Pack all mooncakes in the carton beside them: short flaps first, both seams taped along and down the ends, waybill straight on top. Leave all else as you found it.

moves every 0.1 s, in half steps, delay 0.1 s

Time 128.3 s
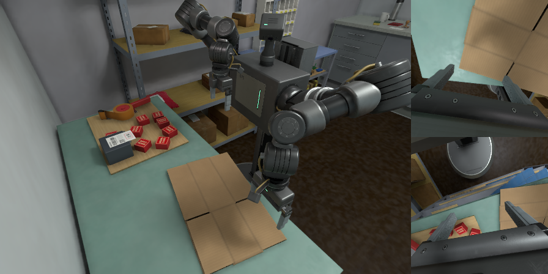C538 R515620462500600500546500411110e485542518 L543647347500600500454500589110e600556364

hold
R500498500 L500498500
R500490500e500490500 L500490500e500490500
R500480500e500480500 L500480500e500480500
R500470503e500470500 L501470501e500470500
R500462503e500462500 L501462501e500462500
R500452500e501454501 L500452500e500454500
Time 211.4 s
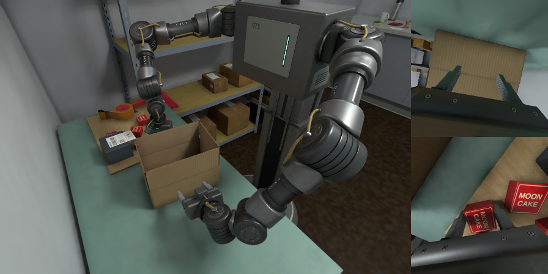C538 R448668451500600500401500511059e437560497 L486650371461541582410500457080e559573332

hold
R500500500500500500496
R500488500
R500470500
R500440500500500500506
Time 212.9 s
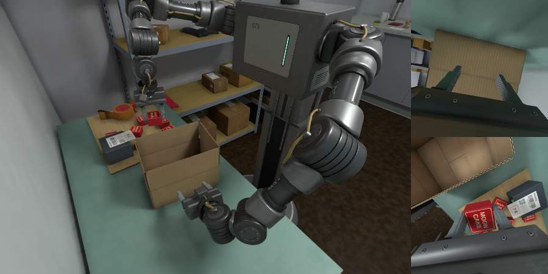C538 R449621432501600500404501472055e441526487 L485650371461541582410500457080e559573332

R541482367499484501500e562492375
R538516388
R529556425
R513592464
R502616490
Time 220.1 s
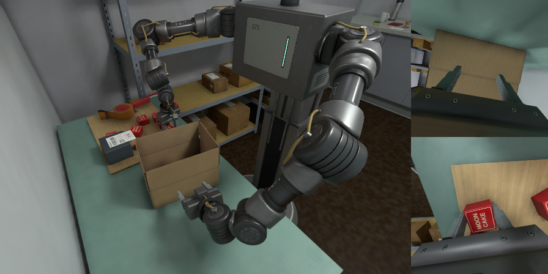C538 R455667474500600500427500432055e435562519 L485650371461541582410500457080e559573332

R503406494
R508388476501506501500
R522386447503514500500e496420449
R533394418501520499500e502418411
R540400398501524499500e510424393
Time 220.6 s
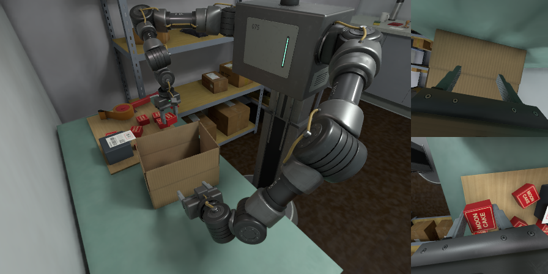C538 R458643467500600500423500436055e434547517 L486650371461541582410500457080e559573332

R544404391500526500500e517430392
R546406390500528500500e527432391
R547416389500524500500e540416387
R552432382500520500500e549426384
R553454375500512500500e554454382
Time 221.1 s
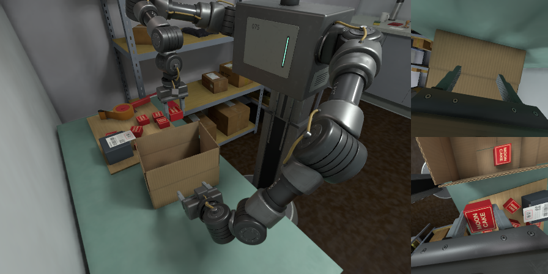C538 R469621440500600500411500454055e440528490 L485650371461541582410500457080e559573332

R556476369e557486379
R550512386500502500500e550516392
R534552422e533540421
R517590460
R505614487497500500500
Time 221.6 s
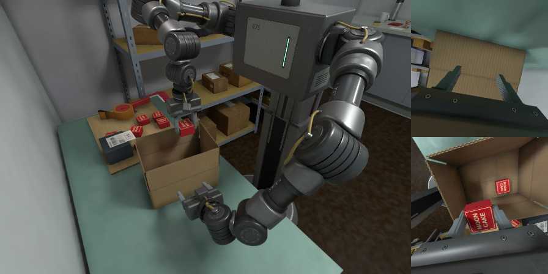C538 R481622414500600501409500458055e453526463 L486650371461541582410500457080e559573332

R499628501
R498636504e495614488
R499634501e502612487
R500634503e510604488
R498612504
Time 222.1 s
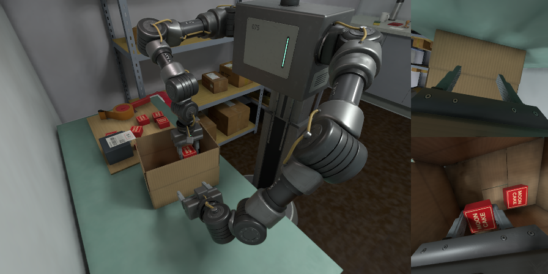C538 R482654413500600500409500459055e453550457 L485650371461541582410500457080e559573332

R498580504
R497542503499500501515
R499518501
R501504501500500500500
R501500501
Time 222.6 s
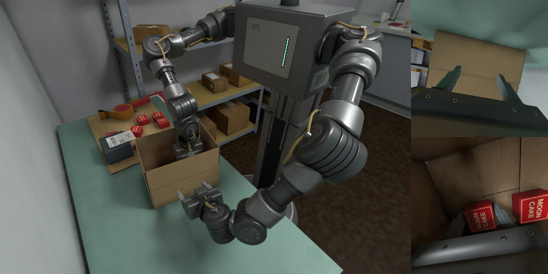C538 R481668413500600500409500458070e456563456 L486650371461541582410500457080e559573332

hold
hold
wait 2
R500442500
R500386500
R499350499
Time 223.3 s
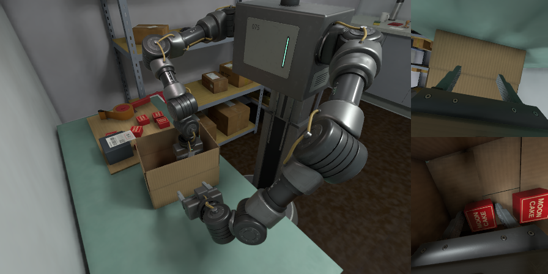C538 R482666414500600500409500458070e455561456 L486650371461541582410500457080e559573332

R501352501
R500354503
R497362508
R483392538
R467430571e469440575
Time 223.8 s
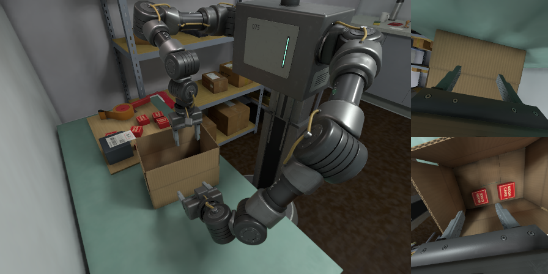C538 R481630414500600499409500458070e452535461 L486650371461541582410500457080e559573332

R452470607e452468604
R444496622499500499500e447492622
R444518625496500496500e446514637
R449528615493498495500
R453538608490498495500
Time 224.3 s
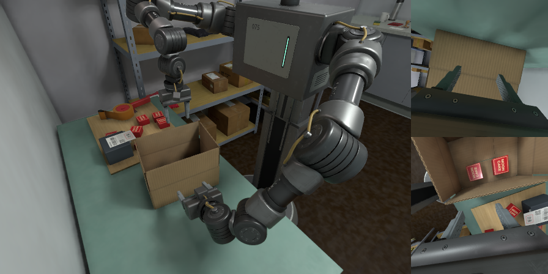C538 R470622438501600498409500458070e441529487 L486650371461541582410500457080e559573332

R455542604489498494500
R455544604489498494500
R452544604486498494500
R453546606486500494500e519542659
R453546606486500494500
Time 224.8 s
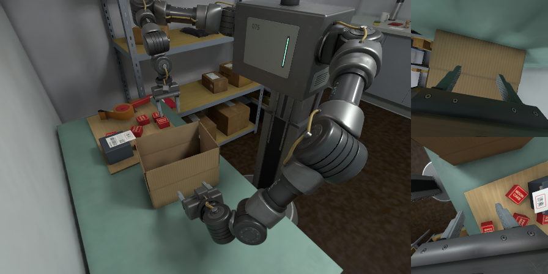C538 R458632464506599488410500456070e435540525 L486650371461541582410500457080e559573332

R453542603487498495500
R453542603487498495500
R458540596489498494500
R461538588490498495500
R467530571492498497500
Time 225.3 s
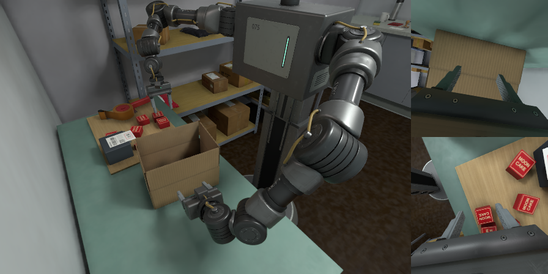C538 R446643489511597478410500456070e445549559 L486650371461541582410500457080e559573332

R475524556493500498500
R483516538496500498500
R489510524
R495504510499500499500
hold
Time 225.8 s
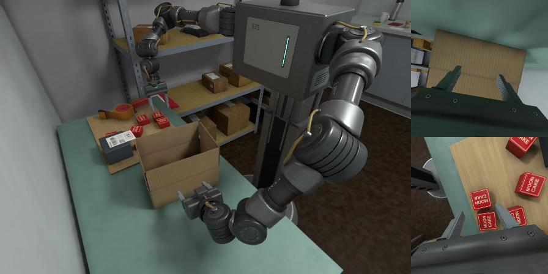C538 R440649502514595473411500455070e452552570 L486650371461541582410500457080e559573332

hold
hold
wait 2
R500498497
hold
hold
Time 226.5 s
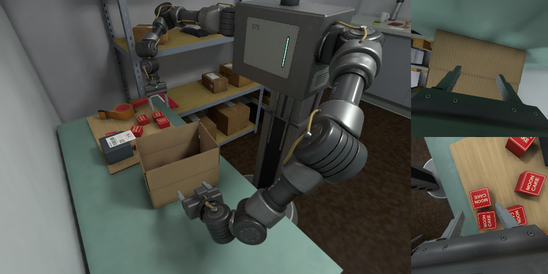C538 R440649502514595472411500455070e452552570 L486650371461541582410500457080e559573332

hold
R503534489
R504568478500498500496e472518458
R507586475e469524452
R507576478
R508558485501500501496
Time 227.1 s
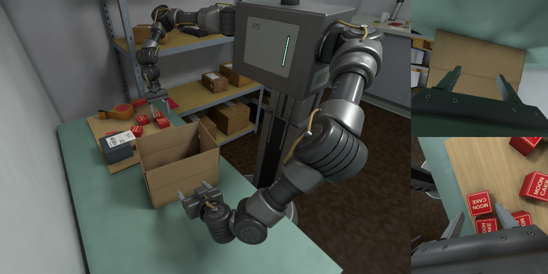C538 R441659499515595473411501454067e448555563 L486650371461541582410500457080e559573332

R507536490
R506516495499502501496
hold
R500500500500500500496
hold
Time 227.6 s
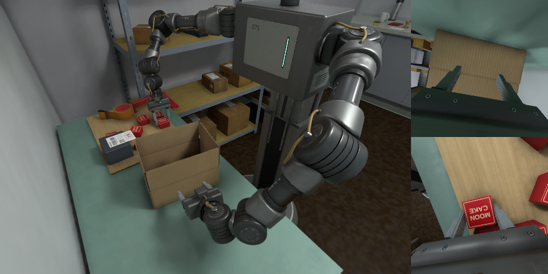C538 R442668496514595472411500455059e446559559 L486650371461541582410500457080e559573332

R500500500500500500496
hold
hold
R500482500500500500506
R500460497
R501428486
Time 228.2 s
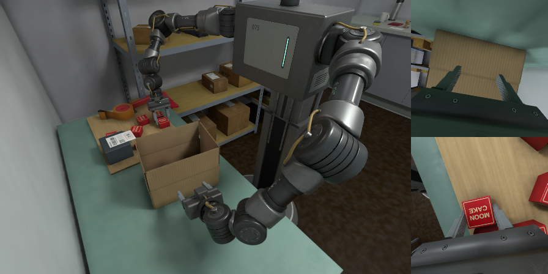C538 R442667496514595473411500455055e446559559 L486650371461541582410500457080e559573332

R504410469
R507410437
R511420406500502500500e467464443
R512428383
R512428375500502500500
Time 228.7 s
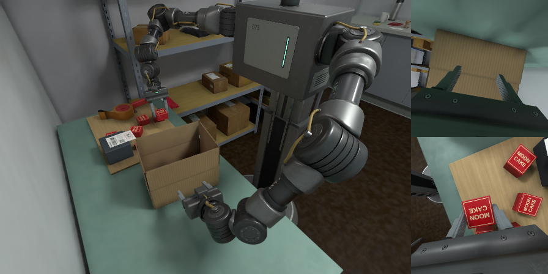C538 R443648485514595472411500455055e444551557 L486650371461541582410500457080e559573332

R515428375
R515428375500502500500
R515426375e476454383
R516428373500502500500e484450382
R516432373499502499500e494456381
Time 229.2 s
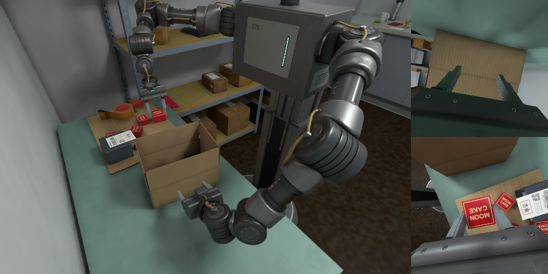C538 R447630454513595472410500457055e436542531 L486650371461541582410500457080e559573332

R519438371499502499500e499462384
R524454369e506472377
R531470368499502501500e515482369
R537484366e524490367
R541492364
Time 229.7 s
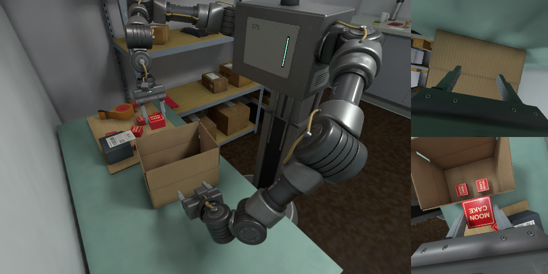C538 R453617422513595472409500458055e437533500 L486650371461541582410500457080e559573332

R542500366
R539512377
R528544412
R513578452
R503610486
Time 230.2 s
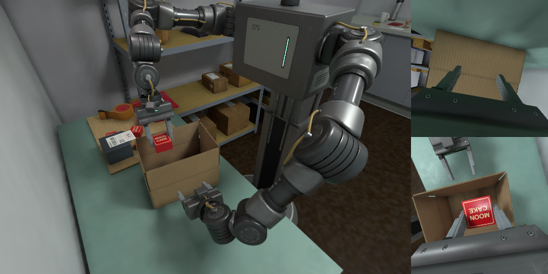C538 R463619392513595472409500458055e446535470 L486650371461541582410500457080e559573332

R497622500
R497628506
R498628504
R500626503
R499620501
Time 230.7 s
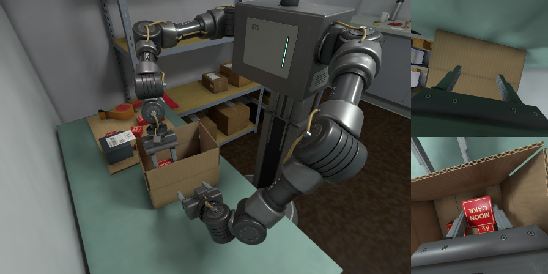C538 R463651390513595472409500458055e449560464 L485650371461541582410500457080e559573332

R499592501
R500560503500500500516
R499526501
hold
hold
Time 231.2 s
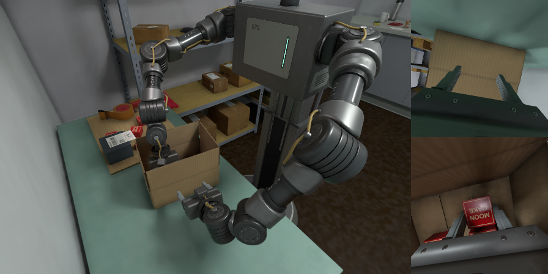C538 R463668390513595472409501458062e452570462 L485650371461541582410500457080e559573332

hold
hold
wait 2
R500500503
hold
hold
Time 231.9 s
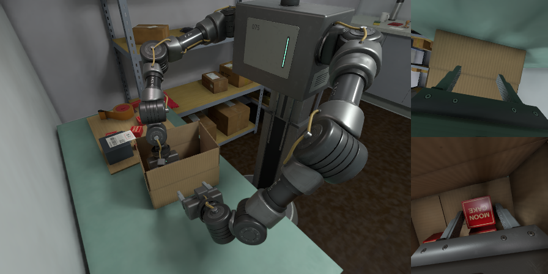C538 R463668390513595472409500458071e452570463 L486650371461541582410500457080e559573332

hold
R500442500
R500382500
R499342499e473388514
R503348503e482390516
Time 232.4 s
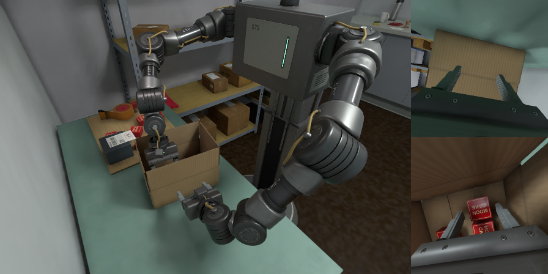C538 R463651390513595472409500458071e448557465 L485650371461541582410500457080e559573332

R500346503
R494358511
R478396544
R460438580
R444474614
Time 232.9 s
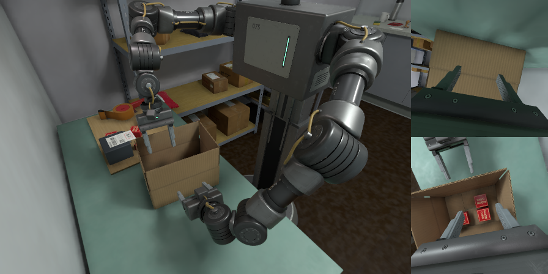C538 R461622395513595472409500459071e445538471 L486650371461541582410500457080e559573332

R435492630
R434510635500504500500
R435518628500508500500e478504624
R439530616501514499500
R440538609501518499500
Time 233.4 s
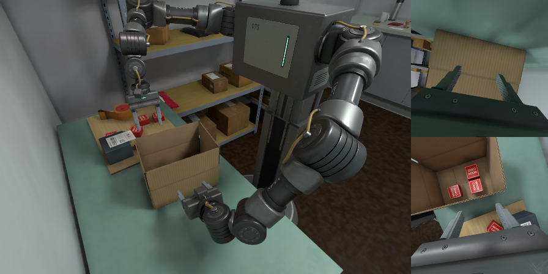C538 R444623426512595471408500462071e436536502 L485650371461541582410500457080e559573332

R442546608503522500500
R439550608501522501500
R440550607500522500500
R440550607500522500500
R440548607500524500500e516526586
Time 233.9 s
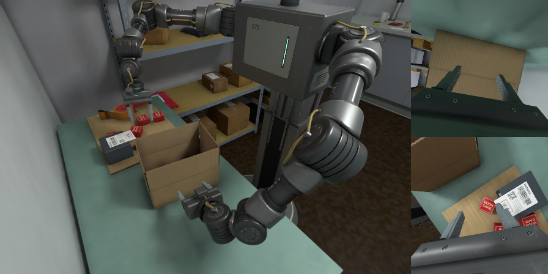C538 R429634452507595470402500479071e435543527 L485650371461541582410500457080e559573332

R441548604500524500500e518520576
R444546598500522500500
R450542590500518500500
R459536576501516501500
R468526560501514501500
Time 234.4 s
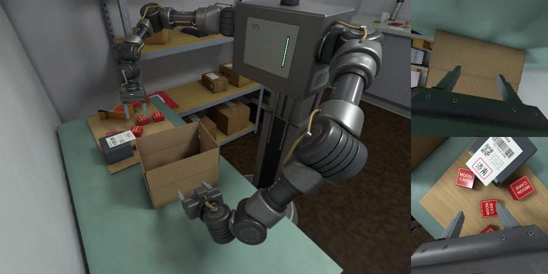C538 R415646477501595469400501497071e439549545 L486650371461541582410500457080e559573332

R479518539
R485510525500506500500
hold
R498502504
hold
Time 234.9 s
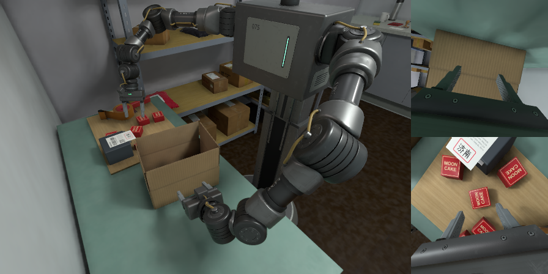C538 R411649484499595469400500503071e441552550 L486650371461541582410500457080e559573332

hold
R498534489
R494566479500502500496
R494584473
R495574474
R498558480499500501496
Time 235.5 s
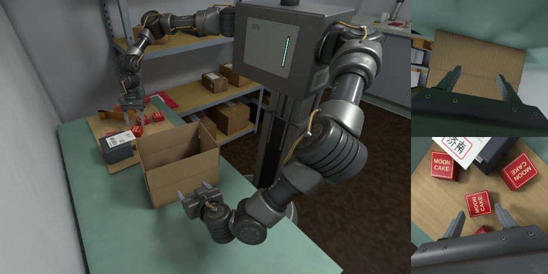C538 R410661480499595469400501504067e439557544 L485650371461541582410500457080e559573332

R500536489
R500518494499500501496
hold
R500500500500500500496
hold
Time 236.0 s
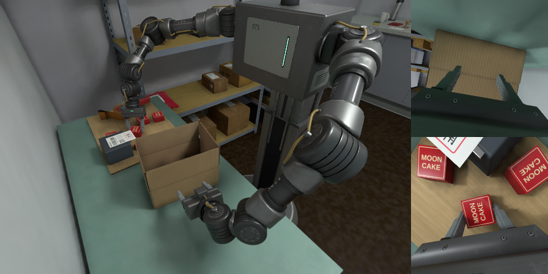C538 R410668478499595469400500504056e439563540 L486650371461541582410500457080e559573332

R500498500500500500496
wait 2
R500480500501500501506
R501456499e500470511
R503422497500500500500e501448518
R510400493499498499500e502444526
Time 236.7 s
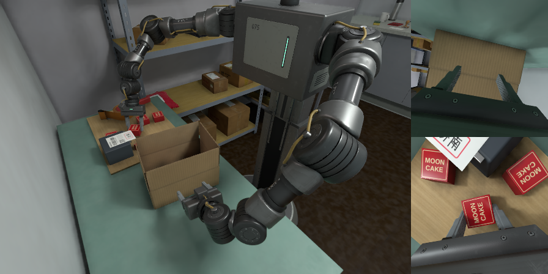C538 R410664478498595469400499504055e439560541 L485650371461541582410500457080e559573332

R534396474500492500500e501446518
R563410453501484499500
R586422428501478499500
R600432416501474499500
R605436414500472500500
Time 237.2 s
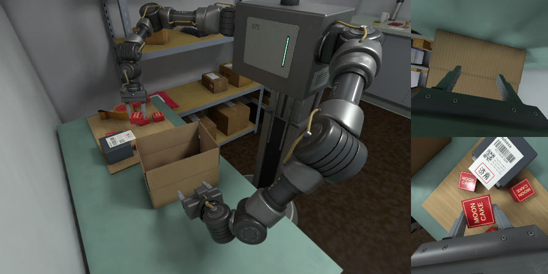C538 R420642470501595469400500495055e439548543 L486650371461541582410500457080e559573332

R607436415499472499500e487462439
R607436418500472497500e487458424
R605436417501472499500e488458416
R604440412500474500500e493458403
R601446409499476499500e499458395
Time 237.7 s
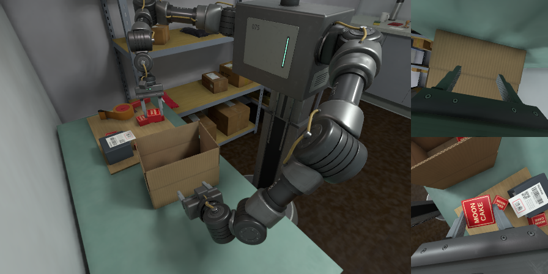C538 R447626449508595471404500472055e436539527 L486650371461541582410500457080e559573332

R596456403499482499500
R593468395500486500500
R588482386
R584492379
R579498379e538496364
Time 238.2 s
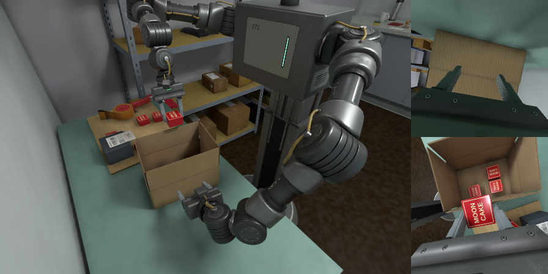C538 R471616425512595472409500458055e438531497 L486650371461541582410500457080e559573332

R573508387e545502374
R556540419e534526407
R532576455
R511608485
R499622499
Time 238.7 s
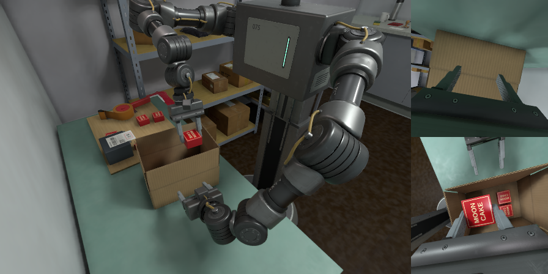C538 R487623401512595473409500458055e447536469 L486650371461541582410500457080e559573332

R496630504
R497628503
R499628501e512592492
R500624503
R500594503
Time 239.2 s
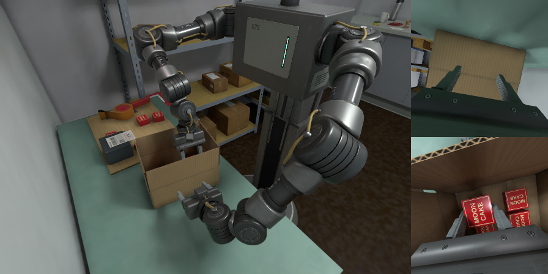C538 R487654401513595472409500458055e448559466 L486650371461541582410500457080e559573332

R498560504499500499516
R497526500
R499510501500500500500
hold
hold
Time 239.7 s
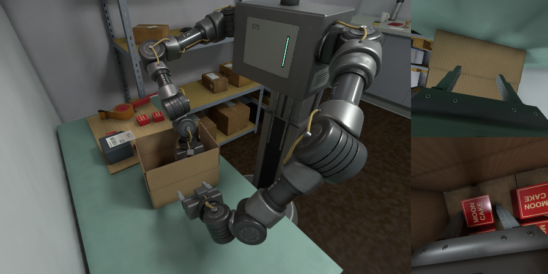C538 R487668401513595472409500458071e450570466 L485650371461541582410500457080e559573332

hold
hold
R499442501
R499384501
R499346499
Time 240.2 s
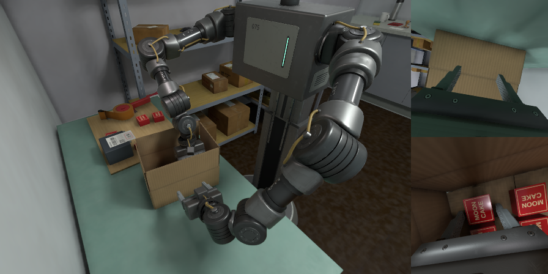C538 R486662401513595472409500458071e450568466 L485650371461541582410500457080e559573332

R501348501e488384508 Le501500499
R500350503
R493360510
R469394534
R441434563
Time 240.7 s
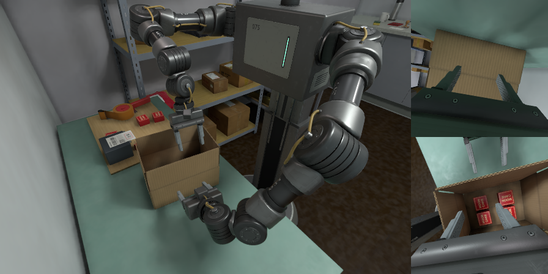C538 R486626402513595472409500458071e446541469 L486650371461541582410500457080e559573332

R413470591
R398490602e462490624
R392504605503500500500e468496627
R393512596504500502500e478502612
R392522581506502503500e488508584
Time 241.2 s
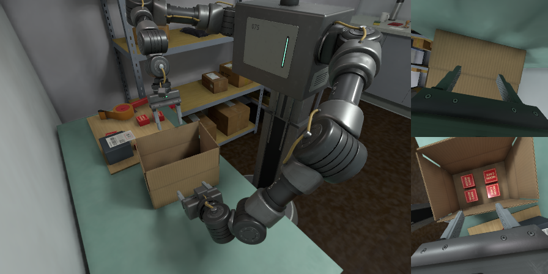C538 R463621424513595472409500458071e437534495 L485650371461541582410500457080e559573332

R391530568510502505500
R389538559513502505500
R387540555513502505500
R387544555514502506500
R387542555512502508500
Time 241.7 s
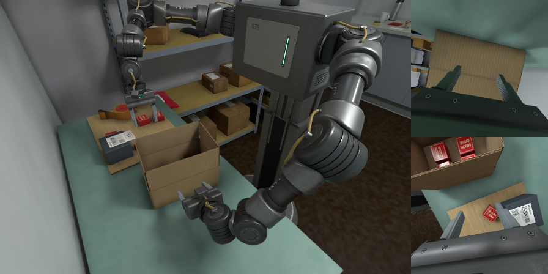C538 R435629440510598480409501460071e435537510 L486650371461541582410500457080e559573332

R389542554512502508500
R387542555514502506500
R389542554514502506500
R387540552512502508500
R393538549512502508500
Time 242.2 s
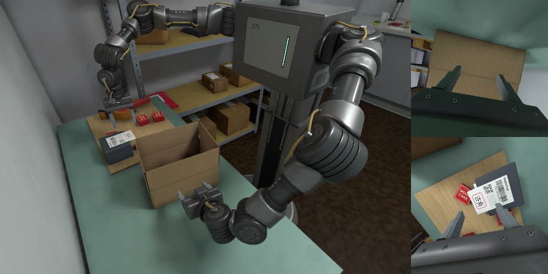C538 R407640453505600491408501461071e435542507 L486650371461541582410500457080e559573332

R403536546511500506500
R421530538510500505500
R438524530507502505500
R457516518506502503500
R474510510
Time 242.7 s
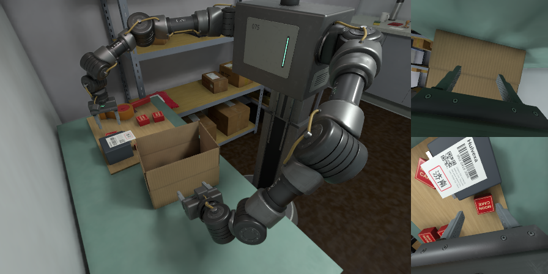C538 R386647463501600499407501462071e436551494 L485650371461541582410500457080e559573332

R489504502
R496500501501500501500
hold
hold
hold
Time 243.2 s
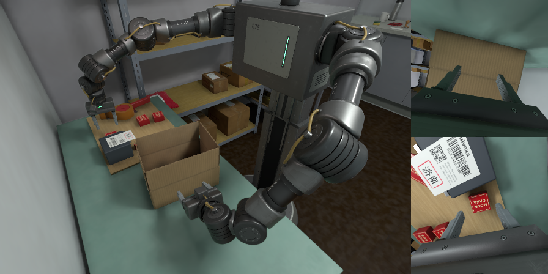C538 R384648464500600500408500462071e438555490 L486650371461541582410500457080e559573332

R503536497
R504570496500500500496
R503592497500500500500
R499580499
R500560500499500501496e522568477
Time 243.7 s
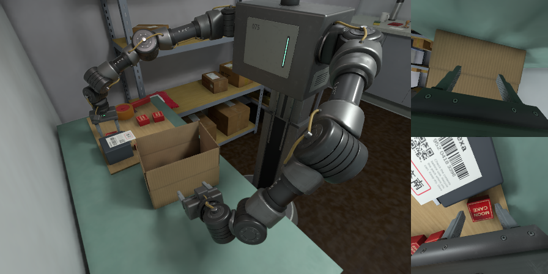C538 R384661463501600500407501462067e440564486 L486650371461541582410500457080e559573332

R500540500e519552482
R500518500500500500496
R500506500
R500500500501500501496
hold
